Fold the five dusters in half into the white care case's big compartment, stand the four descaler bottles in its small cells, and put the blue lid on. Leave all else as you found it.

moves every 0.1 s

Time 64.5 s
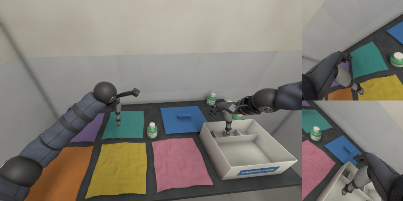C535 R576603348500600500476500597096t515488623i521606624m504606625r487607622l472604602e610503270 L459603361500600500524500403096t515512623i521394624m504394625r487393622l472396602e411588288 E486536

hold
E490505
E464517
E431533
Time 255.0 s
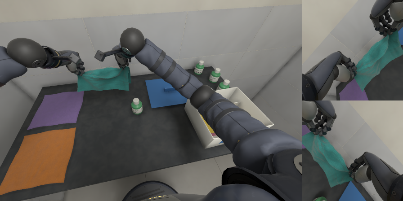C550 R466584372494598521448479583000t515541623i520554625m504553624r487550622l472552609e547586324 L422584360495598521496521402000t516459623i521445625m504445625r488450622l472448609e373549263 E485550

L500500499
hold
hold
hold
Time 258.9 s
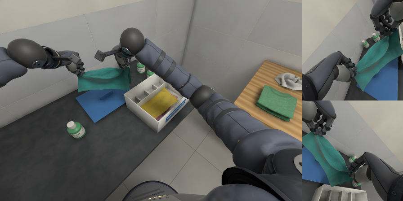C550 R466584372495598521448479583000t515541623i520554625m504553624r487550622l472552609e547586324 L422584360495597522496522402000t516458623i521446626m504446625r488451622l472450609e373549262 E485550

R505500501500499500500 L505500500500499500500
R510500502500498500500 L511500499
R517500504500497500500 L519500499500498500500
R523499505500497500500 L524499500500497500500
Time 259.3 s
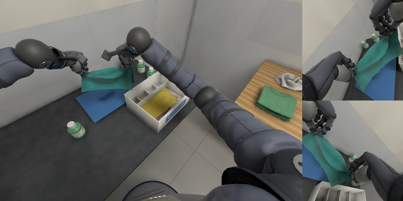C550 R470584373494598521446479581000t515541623i520554625m504553624r487550622l472552609e551587324 L426584360494597522498522402000t516458623i521446626m504446625r488451622l472450609e374550265 E485550

R528499505500496500500 L530499499500495501500
R532500506499494500500 L535500497500494501500
R534500506499494500500 L537500497499494500500e518495523
R534500506500494500500 L537500497499495500500e520494523
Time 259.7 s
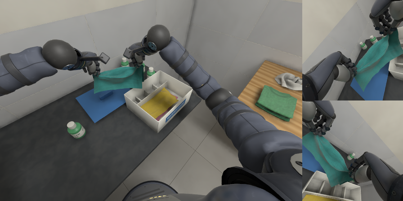C550 R484585375492598520439479577000t515541623i520554625m504553624r487550622l472552609e562588323 L441584359492598520506521402000t516458623i521446626m504446625r488451622l472450609e381549274 E485550

R532500504500493500500 L537499496500495500500
R532500504499493500500 L536501494500494500500
R531499503499494500500 L536499494499494500500
R531500502500494500500 L536500493499494500500
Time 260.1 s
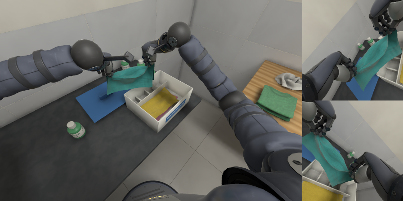C550 R498584377491598519432480570000t515541623i520554625m504553624r487550622l472552609e574588320 L457584356491598519514520403000t516458623i521446626m504446625r488451622l472450609e391547284 E485550

R531499502500493500500 L536500493499493500500e531494522
R531500501499493499500 L536500492500493500500
R529499501499493499500 L536499491500493500500
R528500501499492500500 L535500490499492499500
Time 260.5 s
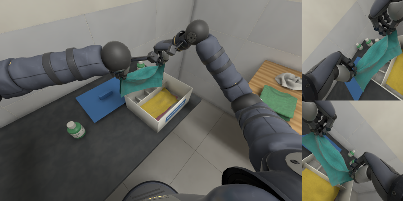C550 R509584377490598517426481564000t515541623i520554625m504553624r487550622l472552609e585587316 L470584353489598518523520405000t516458623i521446626m504446625r488451622l472450609e405546293 E485550

R527500501499492500500 L534500490499492499500
R527500500499492500500 L535501490500492499500e539496515
R527500500499492500500 L535500489500491499500e539486512
R527500499499491499500 L535500488500491499500e541478509
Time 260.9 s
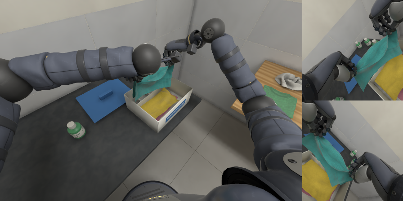C550 R522584377487598515418481553000t515541623i520554625m504553624r487550622l472552609e593586312 L487584348489598516537519409000t516458623i521446626m504446625r488451622l472450609e420544299 E485550

R527500498499491499500 L534499488499492500500e540479506
R527500497499492499500 L534500488499493500500e539489505
R527500495500493499500 L534500487499494499500e537492503
R526500493500494499500 L533501486498496499500e537490501
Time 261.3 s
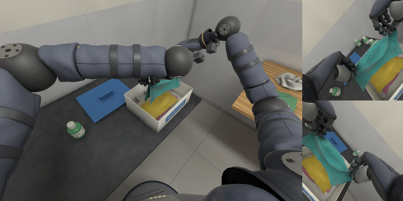C550 R534584375487598513412483543000t515541623i520554625m504553624r487550622l472552609e599585308 L501584343488598513546517413000t516458623i521446626m504446625r488451622l472450609e437537301 E485550

R523504491500496498500 L527503488498498500500e530493500
R519507491500498498500 L521506490498500501500e522500500
R513509493500498498500 L514508493498501500500e514503500
R508507496 L509508496
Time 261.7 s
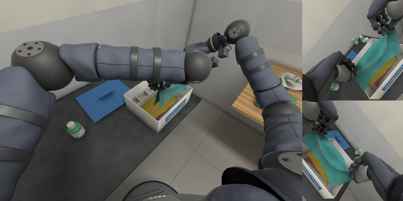C550 R540587373489599512410485540000t515541623i520554625m504553624r487550622l472552609e605585304 L509587339487599510546515413000t516458623i521446626m504446625r488451622l472450609e447536301 E485550

R504504498 L504505498499501500500
hold
hold
hold
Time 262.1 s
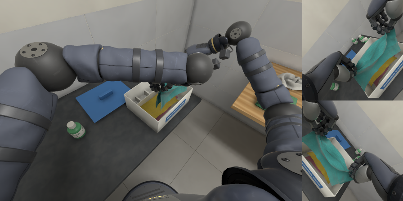C550 R542588372489599512410485540000t515541623i520554625m504553624r487550622l472552609e606585302 L510588338487599510546515412000t516458623i521446626m504446625r488451622l472450609e448537301 E485550

hold
hold
hold
hold
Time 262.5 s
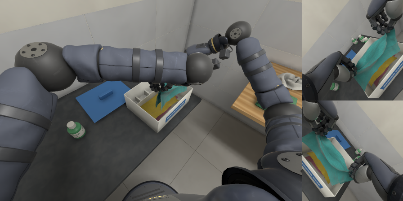C550 R542588372489599512410485540000t515541623i520554625m504553624r487550622l472552609e606585303 L510588338487599510546515412000t516458623i521446626m504446625r488451622l472450609e448537301 E485550

hold
hold
hold
hold
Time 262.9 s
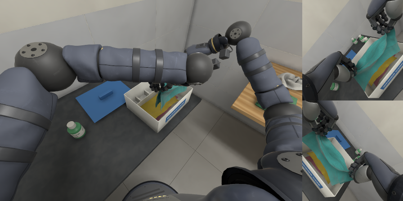C550 R542588372489599512410485540000t515541623i520554625m504553624r487550622l472552609e606585303 L510588338487599510546515412000t516458623i521446626m504446625r488451622l472450609e448537301 E485550

hold
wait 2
R500502500 L499502500
R499505500500500499500 L498505501
R498508500 L497509502500501500500
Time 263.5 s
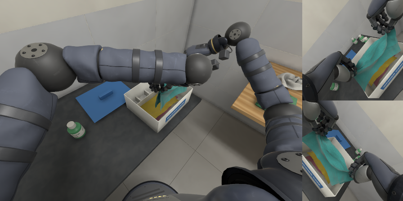C550 R542589372490599512410486540000t515541623i520554625m504553624r487550622l472552609e606585302 L510589339487599510546515412000t516458623i521446626m504446625r488451622l472450609e448537301 E485550

R498510500500499499500 L497513502499501500500
R498512500500498498500 L496516502499501500500
R498515500 L496519502498502499500
R498516499500499498500 L497520501498502499500
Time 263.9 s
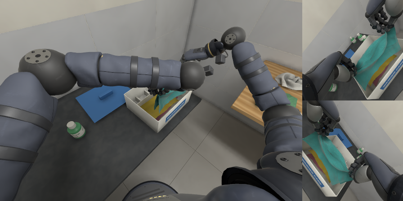C550 R541594372491599512409487538000t515541623i520554625m504553624r487550622l472552609e605587302 L509595340488599508544513411000t516458623i521446626m504446625r488451622l472450609e446541302 E485550

R498516499499498497500 L498520501498502499500e496517502
R499515500499498497500 L500520500498502499500e497523502
R499515500499498497500 L500521500497502498500e496523502
R499515500499497497500 L500521500497503498500e495521501
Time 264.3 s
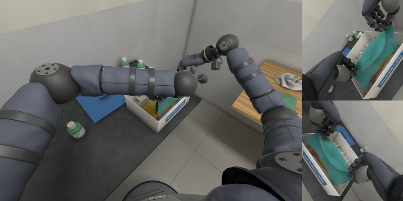C550 R541601372495599510407492536000t515541623i520554625m504553624r487550622l472552609e605589301 L509605340489599505541509409000t516458623i521446626m504446625r488451622l472450609e444550303 E485550

R499514500499497496500 L501521500497503498500e497523500
R499515499498498496500e498502502 L501521499496502499500e497522499
R499514500499498497500 L500519500497502499500e498516499
R499517500499498498500 L499520500498502499500e496519498
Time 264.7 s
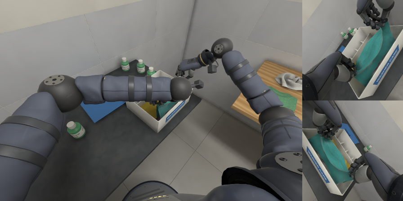C550 R540606372500600508406497533000t515541623i520554625m504553624r487550622l472552609e604589301 L509612339491600501539504408000t516458623i521446626m504446625r488451622l472450609e443558302 E485550

R498519501499498498500 L499520501498502499500e495524497
R496518504500498498500 L497519503e496521497
R494518506 L495518505499501500500e496518497
R492518507501499499500 L493516506499501500500e494519496
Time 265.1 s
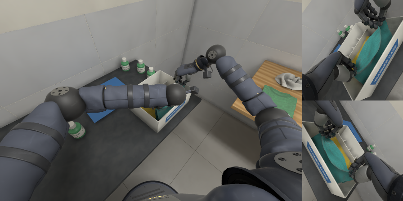C550 R539615373502600508405500530000t515541623i520554625m504553624r487550622l472552609e601592302 L508621341492600498536501407000t516458623i521446626m504446625r488451622l472450609e441567301 E485550

R492517507 L493514506
R491515508 L492513506
R490515509 L492512507e495512497
R489515510 L492511507e495518495
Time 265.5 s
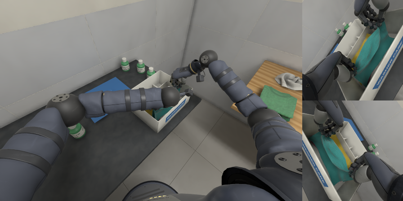C550 R535622377503600508405500530000t515541623i520554625m504553624r487550622l472552609e597594304 L505627344492600498536500407000t516458623i521446626m504446625r488451622l472450609e439572300 E485550

R489514511 L492511507
R488513511 L491510508
R488511511 L490508509
R487510512 L489507509
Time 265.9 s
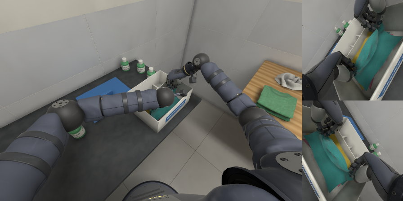C550 R530628382503600508405500530000t515541623i520554625m504553624r487550622l472552609e591596307 L501631347492600498536500407000t516458623i521446626m504446625r488451622l472450609e437576299 E485550

R487509512 L489507510
R488507511 L490506509
R490505509 L491504508
R492504506 L494502506
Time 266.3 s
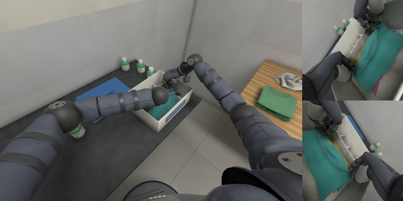C550 R526631386503600508405500530000t515541623i520554625m504553624r487550622l472552609e585597310 L497634350492600497536500407000t516458623i521446626m504446625r488451622l472450609e434577298 E485550

R494502504 L496501504
R497501503 L497500502
R499500501
L500500500
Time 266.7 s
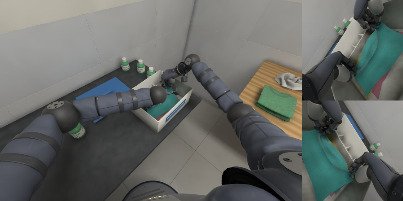C550 R524632388503600508405500530000t515541623i520554625m504553624r487550622l472552609e583597311 L495634352492600497536500407000t516458623i521446626m504446625r488451622l472450609e434577298 E485550

hold
Rm500499500 Lt500491497
R500499500t501504498i500497498m500502500r500503500l500503500 L499500500499500501500t500495498i499504498m501500499r500497500l499496501
R500498500t501498501i501502500m500505501r500507500l500507500 L498499500t499502500i499499499m501498500r500493500l500493500
R499497501t500485502i501513500m500513501r500516501l499517500 L497497502t499515501i500487499m500487500r500480501l499484501
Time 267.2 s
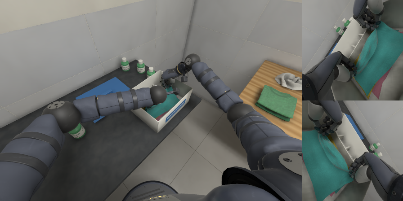C550 R524632388503600508405500530000t515541622i521555625m504555624r487552622l472554609e583597311 L495634352492600497536500407000t516459623i521445626m504445625r488449621l472447610e434577298 E485550

R499497501t500483502i500514500m500513501r500512500l500513500 L496496503t499518502i500485500m500486501r500486500l500483500
R499498501t500486501r500507499l500508500 Lt500515501
R499498500t500494500i500505500r500506499l501506500 L499498501t500506500i500495500m500496500r500495499
R499493501t500499500i500501500 L498491501
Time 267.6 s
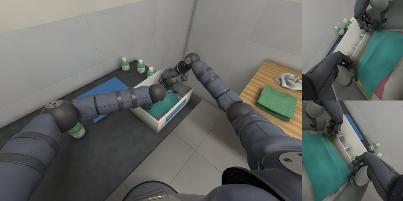C550 R523631388503600508405500530028t515525624i521569625m504568625r487564621l472568609e583596312 L494633353492600497536500407029t515475624i521431625m504431625r488434621l472430610e433576298 E485550

R499486501m500501500l500503500 L496483503r500497500
R499478500r500502500 L495476504e496485504
R500474499 L497472503
R503470498500501501500 L499468500501500500500
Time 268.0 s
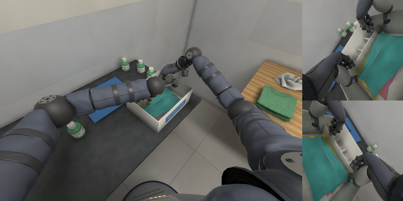C550 R523623388503600508405500530028t515525624i521569625m504568625r487569622l472571610e583593313 L493624355492600497536500407028t515475624i521432625m504432625r488431621l472430610e431571299 E485550

R506469497500502502500 L502466497502498500500
R507469495500503503500 L504466494503497500500
R507470495500504504500 L505468493504496501500e502477504
R506474497500504504500 L503472494504496501500e501472504
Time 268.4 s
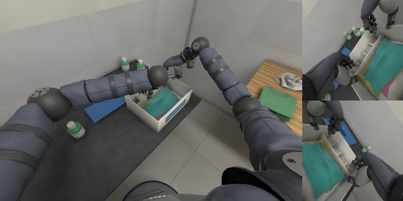C550 R526610387499600509406496534028t515525624i521569625m504569625r487569622l472571610e587590314 L494610353491600501539504408028t515475624i521432625m504432625r488431621l472430610e431564301 E485550

R504479499499503503500 L502478496503497500500e502478503
R501489499 L501488498
R500497500
hold
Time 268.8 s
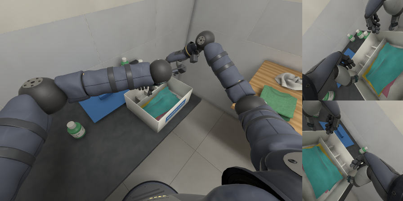C550 R527604386497600508407494536028t515525624i521569625m504569625r487569622l472571610e588588314 L494604352491600503542507409028t515475624i521432625m504432625r488431621l472430610e432558302 E485550

hold
R496498499500501501500t500499500i500501500m500501500r500501500l500501500 L495499501500501500500t500501500i500499500m500499500r500499500l500498500
R492496498500504501500t500497500i500503500m500503500r500503500l500503500 L489497502501502500500t500503500i500497500m500497500r500497500l500496500
R488494498501506501500 L482494503501503500500
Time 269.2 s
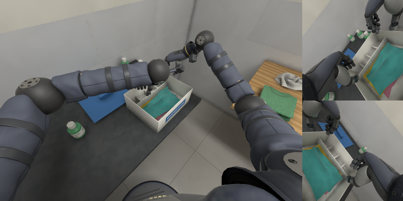C550 R525603386496600508408493539030t515524624i521570625m504570625r487570622l472572610e587589314 L492603352491600504540507409030t515476624i521431625m504431625r488430621l472428610e429558301 E485550

R484493497501508501500t500496500i500504500m500504500r500504500l500504500 L476492504501504500500t500504500i500496500m500495500r500495500l500496500
R479491496500510502500t500496500i500504500m500504500r500504500l500504500 L470491505502505499500t500504500i500496500l500497500
R475490495500512503500t500496500l500504500 L466490506502506499500t500504500i500496500m500496500r500496500l500496500
R474490494501512503500t500495500i500504500m500504500r500504500l500505500 L463490506502506500500t500505500i500496500m500496500r500496500l500496500e462493487
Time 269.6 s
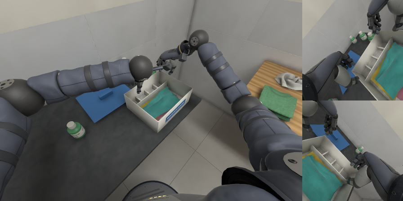C550 R518600385494599509413491549038t515520624i521574625m504574625r487574622l472576610e585590315 L482601354492599506535509407039t515480624i521426625m504426625r488426622l472424610e417557298 E485550

R473491493501513502500m500503500r500503500 L463491506502507500500i500496500m500496500r500496500l500496500e463494485
R474493492500513502500t501495500i500505500m500505500r500505500l500505500 L464494506502507499500t500505500i500495500m500495500r500495500l500495500e464497483
R473494492500513502500i500503500 L464495506502507499500e466498482
R473496491500513501500t500494500i500505500m500506500r500506500l501505500 L464496505501508500500t500505500i500495500m500495500r500495500l500495500e468498481
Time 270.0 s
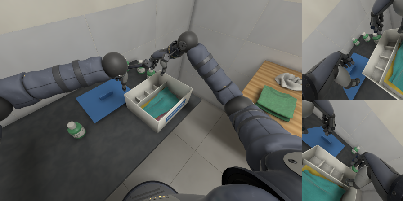C550 R507597382493599511425488565048t515515624i521578625m504578625r487579622l472581610e579592316 L467598357494599510525511404049t515485624i521421625m504421625r488420622l472418610e401555291 E485550

R472496491500512501500t500497500i500503500m500503500r500503500l501503500 L464495505501508500500r500497500e469500479
R471495490500512501500t500494500i500506500m500505500r500505500l500505500 L464495505502508499500t500505500i500495500m500495500r500495500l501497500e468499476
R471497488501513501500t500497500i500503500m500503500r500503500l500502500 L464497504502508499500i500497500m500497500r500497500l500498500
R471497487501513501500t500494500i500505500m500505500r500505500l500504499 L464498504501509500500t500505500i500495500m500495500r500495500l501499500
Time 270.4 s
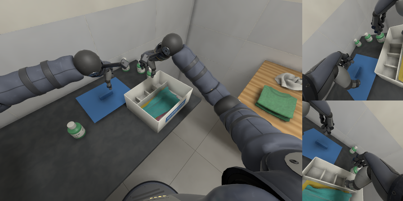C550 R493595378494599513440486579060t515509624i521584625m504584625r487585622l472588610e570593318 L450595360496599513512514402060t515491624i521415625m504415625r488415622l473413610e388555282 E485550

R471497488501513501500t500497500 L465498505501509500500i500497500m500497500r500497500l500497499
R474498489501511501500t500496500i500505500m500504500r500504500l500504499 L469499505501508499500t500504500i500496500m500496500r500496500l500496499
R479499491500509501500t500497500m500503500r500504500l500503499 L474499503501506499500t500503500r500497500
R485500493500507501500t500497500m500503500 L481499502500505500500t501503500i500498500m500497500l500497499
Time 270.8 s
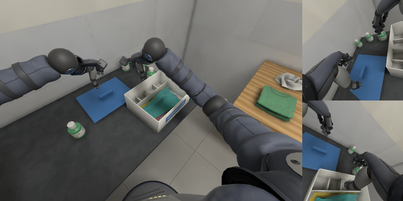C550 R483594373494599515454484588069t515505624i521589625m504589625r487589622l472592608e560594320 L437595362498599515501515401069t514495624i521411625m504411625r487411622l473409609e380556273 E485550

R489500494500505500500 L488499502500504500500
L494499501i500499500
hold
R500500500 L500500500
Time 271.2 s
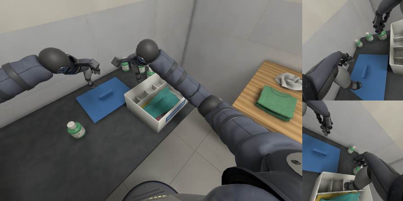C550 R480594371495599515459484590072t515504625i521590625m504590625r487591622l473589609e556594320 L433595362499599515497515401072t515497624i521410625m504410625r487410622l473409609e378556271 E485550

hold
hold
B500500505
B500500513
B500500524
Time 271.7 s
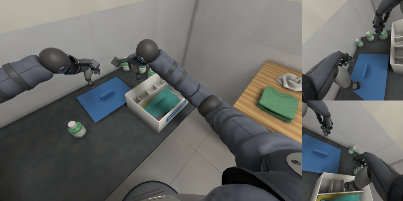C550 R479594371495599515458484590072t515504625i521590625m504590625r487591622l473589609e556594320 L433595362499599515497515401072t515497624i521410625m504409625r487410622l473409609e378556271 E485550

L498500499 B500500533
R498500499 B500500542
B500500550
B500500557
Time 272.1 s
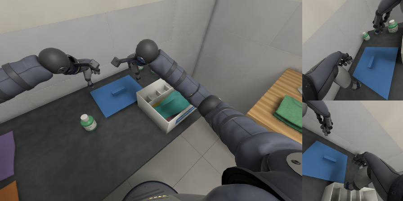C550 R479594371495599515458485590072t515504624i521590625m504590625r487591622l473589609e556594320 L433595362499599515497515401072t515497624i521410625m504409625r487410622l473409609e378556270 E485550

R499500500 L499499499 B500500564
B500500570
R499499499 B500500575
R499499499 L499500499 B500500578
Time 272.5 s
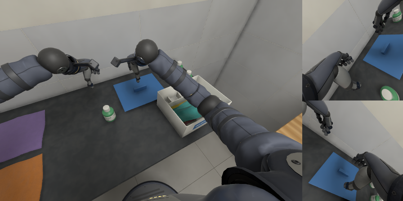C550 R479594371495599515458485590072t515504624i521590625m504590625r487591622l473589609e556594320 L433595362499599515497515401072t515497624i521410625m504409625r487410622l473409609e378556270 E485550

B500500581
B500500583
B500500583
B500500583
